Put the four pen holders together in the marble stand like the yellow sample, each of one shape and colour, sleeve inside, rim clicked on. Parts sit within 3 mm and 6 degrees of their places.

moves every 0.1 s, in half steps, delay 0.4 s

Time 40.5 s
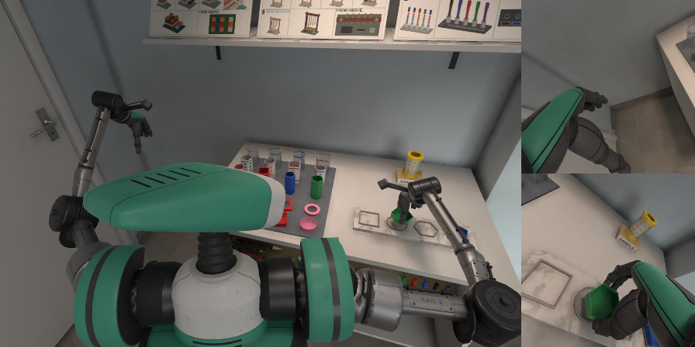C536 R613678427499600500539500592053t515512625i523580625m506580625r490542556l478541551e599638321 L389623475500600500501500400096t515512623i521394624m504394625r487393622l472396602e370629388

R519512495
hold
hold
hold
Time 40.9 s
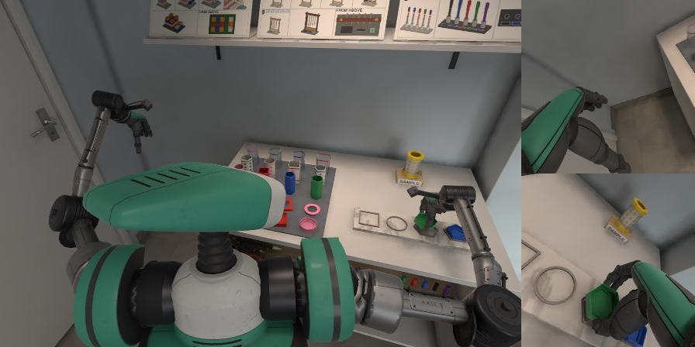C536 R630681422500600500532500595053t515512625i523580625m506580625r490542556l478541551e599639319 L389623475500600500501500400096t515512623i521394624m504394625r487393622l472396602e370629388

hold
R499506498501498502500
R499512498501496504500
R499514498
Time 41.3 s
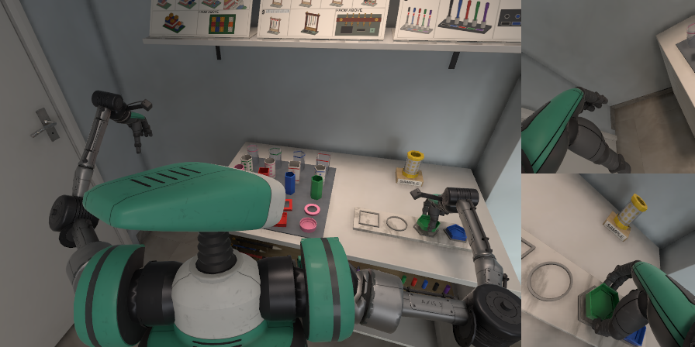C536 R631682422500600500532500595053t515512625i523580625m506580625r490542556l478541551e599639319 L389623475500600500501500400096t515512623i521394624m504394625r487393622l472396602e370629388

R500514500
R500514500
R500512500
R500508500
R500506500
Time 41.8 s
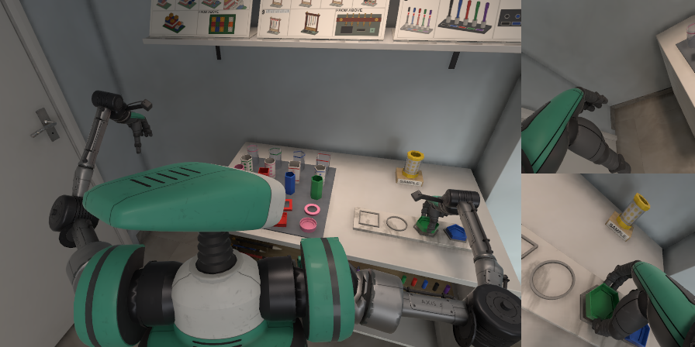C536 R631684422498600500531500595053t515512625i523580625m506580625r490542556l478541551e599639319 L389623475500600500501500400096t515512623i521394624m504394625r487393622l472396602e370629388

hold
hold
Rt501519497i499491499m500491498r500501500l500501500
Rt500506500i500497500m500497500l500501500
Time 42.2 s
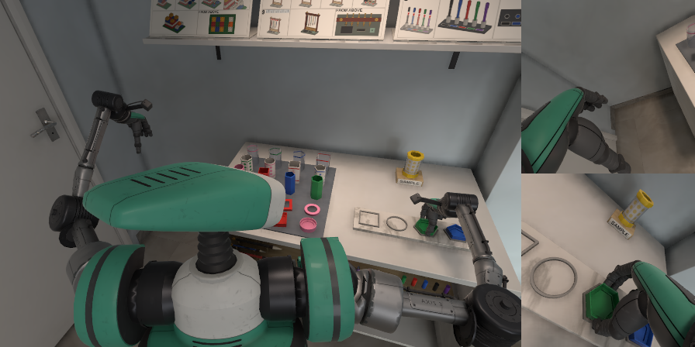C536 R631686422498600500531500595053t515512625i523580625m506580625r490542556l478541551e599639319 L389623475500600500501500400096t515512623i521394624m504394625r487393622l472396602e370629388

Rt500499500i500501500m500501500r500499500l500499500
Rt500499500i500501500m500501500r500499500l500499500
Rt500498500i500502500m500502500
Rt500498500i500502500m500502500
Rt500495500i500506500m500506500r500500501l501500501
Rr500500502l501498503
Rt500497500r500499506l501499505
Rr500499504
R500496497l500500502
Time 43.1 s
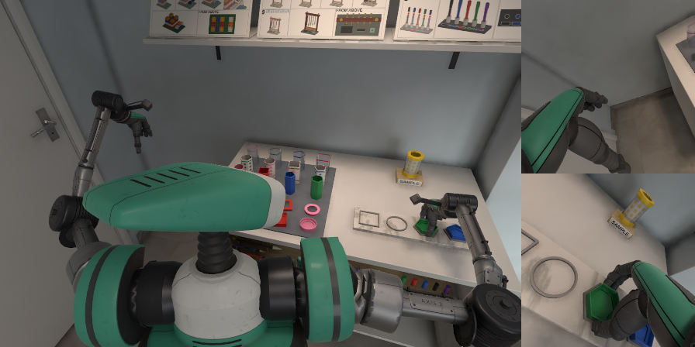C536 R631687422498600500531500595059t515509625i523583625m506583625r490541556l478541551e599639319 L389623475500600500501500400096t515512623i521394624m504394625r487393622l472396602e370629388

R499482498r500500502l500500502
R496466501
R475462504r500500502
R450466503r500500502l501500502e498504494
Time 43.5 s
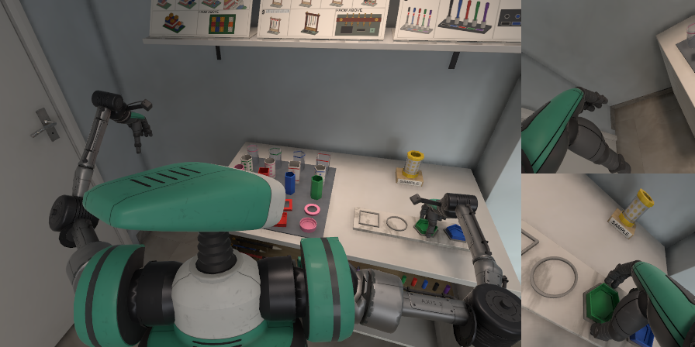C536 R631687422498600500531500595068t515505625i523588625m506588625r490540561l478539556e599639319 L389623475500600500501500400096t515512623i521394624m504394625r487393622l472396602e370629388

R422476504r500500502e497508490
R403486508r500500502e497506490
R393494511l500500501e499500496
R392498509r500500501e501498504
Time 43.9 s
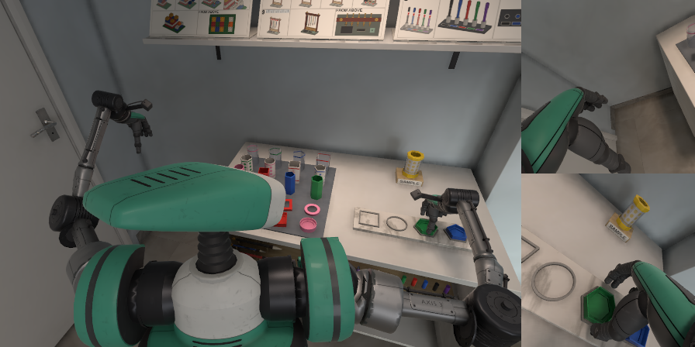C536 R629681422498600501531500595068t515505625i523588625m506588625r490540563l478539557e599638319 L389623475500600500501500400096t515512623i521394624m504394625r487393622l472396602e370629388

R390500508
R390500508
R392500509
R393500508
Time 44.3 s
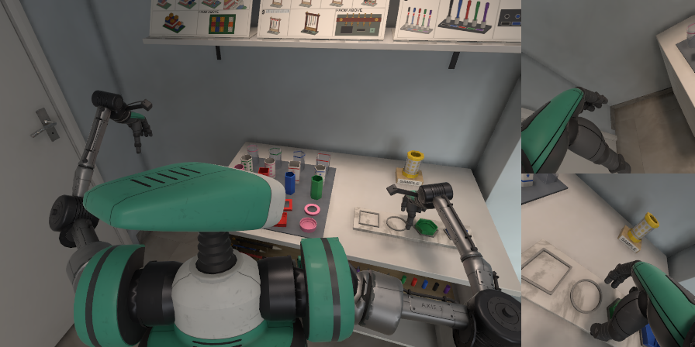C536 R610678424499600501531500595068t515505625i523588625m506588625r490540565l479539559e598639317 L389623475500600500501500400096t515512623i521394624m504394625r487393622l472396602e370628388

R392500509
R390500508
R390500508
R393500508499500498500
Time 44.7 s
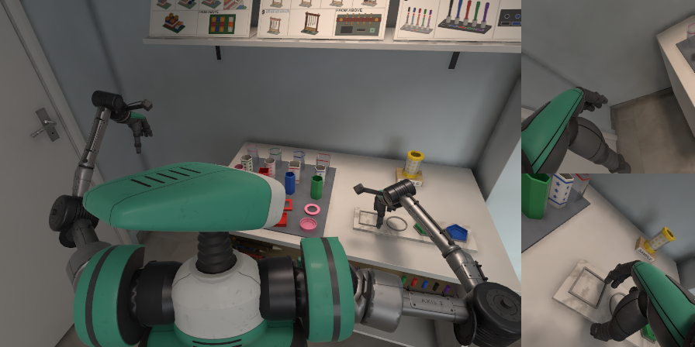C536 R588678427499600501531500595068t515505625i523588625m506588625r490540566l478539560e599637320 L389623475500600500501500400096t515512623i521394624m504394625r487393622l472396602e370629388

R393500508
R393500508
R396502509e483472596
R405506507
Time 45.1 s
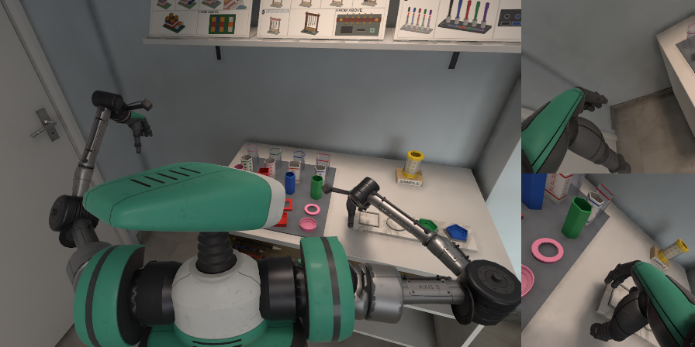C536 R565678429499600501531500595068t515505625i523588625m506588625r490540566l478539560e601634331 L389623475500600500501500400096t515512623i521394624m504394625r487393622l472396602e370629388

R431510505
R458516501
R483512500
hold
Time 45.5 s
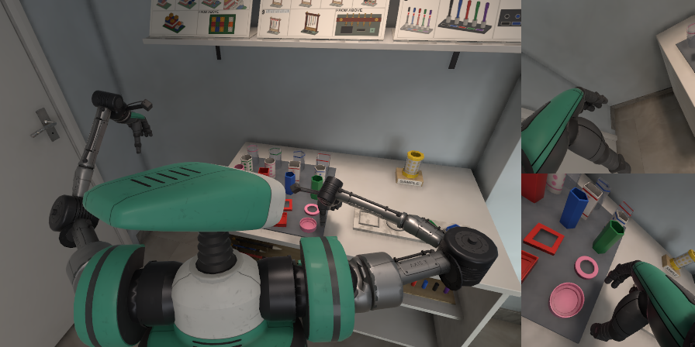C536 R543678431500600500531500595068t515505625i523588625m506588625r490540566l478539560e599629350 L389623475500600500501500400096t515512623i521394624m504394625r487393622l472396602e370629388

hold
R500498500
hold
hold
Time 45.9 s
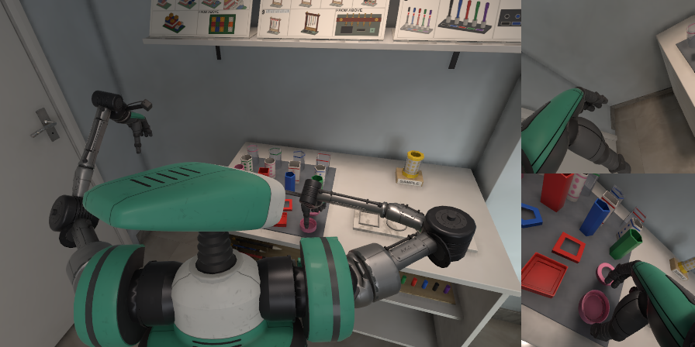C536 R533681432500600500531500595068t515505625i523588625m506588625r490540566l478539560e595627360 L389623475500600500501500400096t515512623i521394624m504394625r487393622l472396602e370629388

R499514498
R498528497
R498534497
R500528497
R502518499
hold
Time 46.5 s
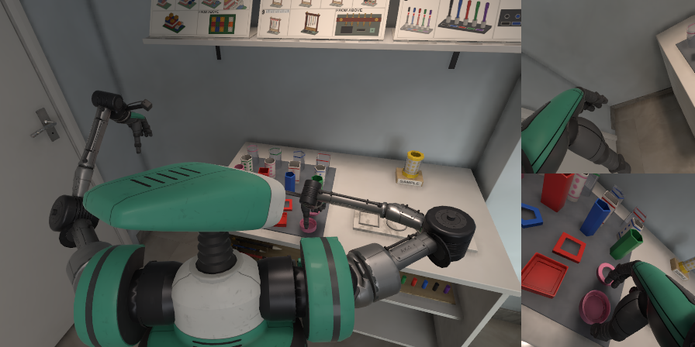C536 R532682432500600500531500595068t515505625i523588625m506588625r490540566l478539560e595627360 L389623475500600500501500400096t515512623i521394624m504394625r487393622l472396602e370629388

hold
Rt500502500i500497500m500497500
Rt500504500i500495500m500495500
Rt500504500m500495500
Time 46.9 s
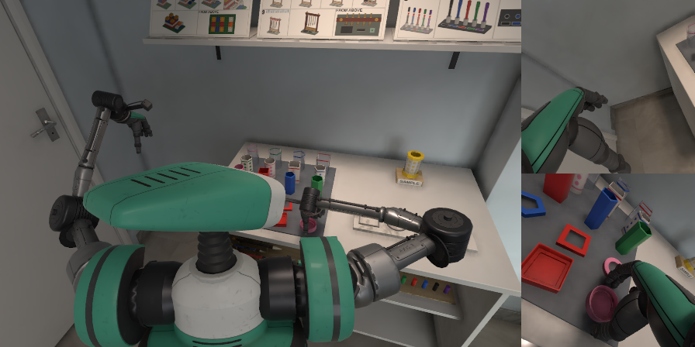C536 R532688432500600500531500595068t515505625i523588625m506588625r490540566l478539560e595628361 L389623475500600500501500400096t515512623i521394624m504394625r487393622l472396602e370629388

Rt500504500i500495500m500495500
Rt500504500i500495500m500495500
Rt500504500i500495500m500495500
Rt500499500i500495500m500495500
Rt500503500i500499500m500498500
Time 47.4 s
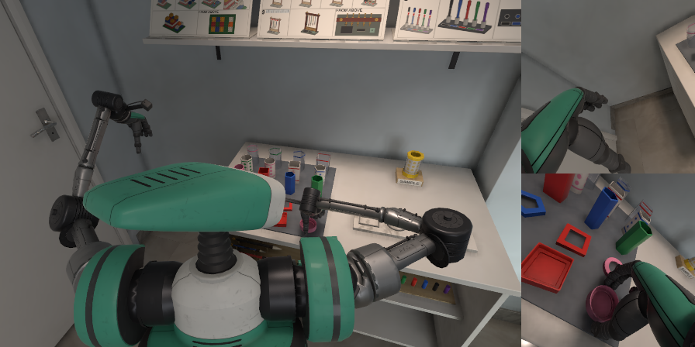C536 R532688432500600500531500595061t515508625i523584625m506584625r490540566l478539560e595628361 L389623475500600500501500400096t515512623i521394624m504394625r487393622l472396602e370629388

Rt501513499i500496500m500495499r500500498l501500498
Rt502523497i500493499m500493498r500500497
R500496500t502524497i499491499m500491497l501500497
R507482500t501523496i499488498m500488497r500500497
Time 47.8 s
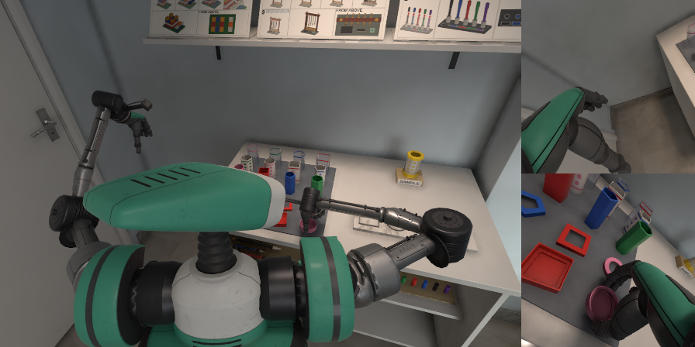C536 R532688432500600500531500595055t515509625i523579625m506580626r490540566l478539560e595628361 L389623475500600500501500400096t515512623i521394624m504394625r487393622l472396602e370629388

R522468499i499487498m500487497r500500497l501500497
R554466499
R584472499r500500497l500500498
R607482499l500500498
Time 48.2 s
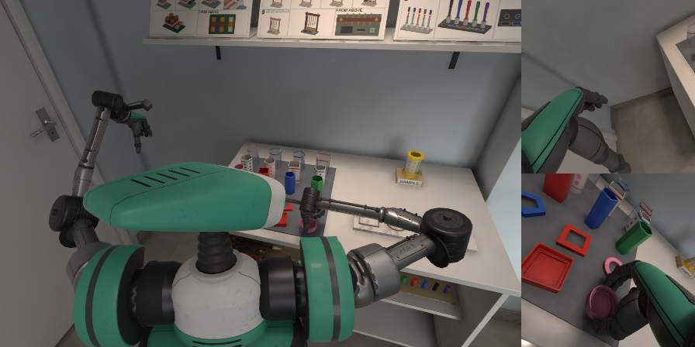C536 R532688432500600500531500595052t515512624i524579625m506580625r490540563l479539557e595628361 L389623475500600500501500400096t515512623i521394624m504394625r487393622l472396602e370629388

R614490499500502500500
R617494499r500501497l500501498
R617494499
R619494498e498518434
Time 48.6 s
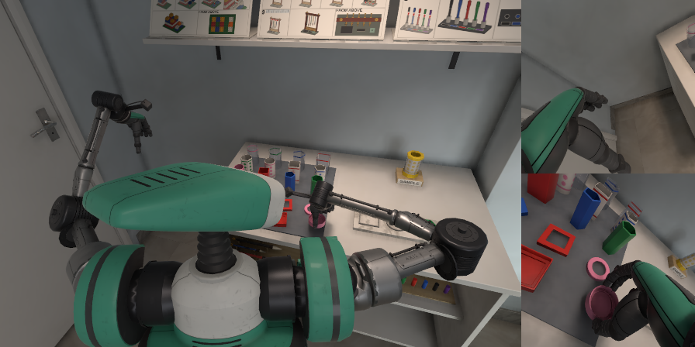C536 R542682432500600500531500595052t515512624i524579625m506579625r490540560l479539555e599630351 L389623475500600500501500400096t515512623i521394624m504394625r487393622l472396602e370629388

R619494498e495520446
R617496499r499501499l500501499e496518458
R617496499e497510470
R614498499e497506480
